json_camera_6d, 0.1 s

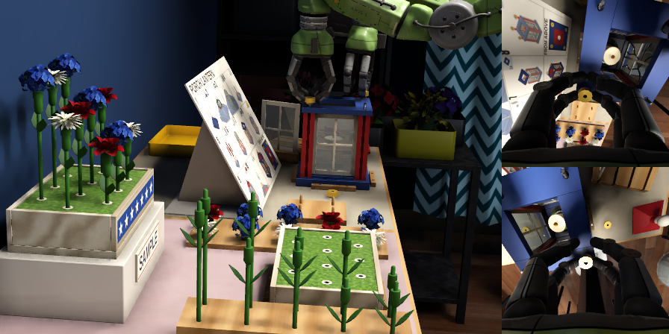R 248 -184 1970, -10 96 28, 28 -24 93, 14, tips 18 -15 147, 18 15 146, -18 17 147, -18 -17 147. L 131 -162 1876, -4 95 32, 100 2 5, 0, tips 18 9 143, 18 -6 142, -18 -17 146, -18 17 146. Base. Camera 537, 3 -96 -26
{"right": {"position": [0.248, -0.184, 1.970], "rotation": [-0.955, -0.169, 0.242, 0.278, -0.239, 0.930], "gripper": 0.014, "thumb": [0.018, -0.015, 0.147], "index": [0.018, 0.015, 0.146], "middle": [-0.018, 0.017, 0.147], "ring": [-0.018, -0.017, 0.147]}, "left": {"position": [0.131, -0.162, 1.876], "rotation": [-0.042, -0.324, 0.945, 0.998, 0.020, 0.051], "gripper": 0.000, "thumb": [0.018, 0.009, 0.143], "index": [0.018, -0.006, 0.142], "middle": [-0.018, -0.017, 0.146], "ring": [-0.018, 0.017, 0.146]}, "base": [0.000, 0.000, 0.000]}

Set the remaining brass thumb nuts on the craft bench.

{"right": {"position": [0.248, -0.188, 1.968], "rotation": [-0.968, -0.155, 0.195, 0.229, -0.247, 0.942], "gripper": 0.014, "thumb": [0.019, -0.015, 0.147], "index": [0.018, 0.015, 0.146], "middle": [-0.018, 0.004, 0.142], "ring": [-0.018, -0.003, 0.142]}, "left": {"position": [0.130, -0.166, 1.875], "rotation": [-0.089, -0.330, 0.940, 0.995, 0.013, 0.099], "gripper": 0.000, "thumb": [0.018, 0.008, 0.143], "index": [0.018, -0.004, 0.142], "middle": [-0.018, -0.006, 0.142], "ring": [-0.018, 0.004, 0.142]}, "base": [0.000, 0.000, 0.000]}
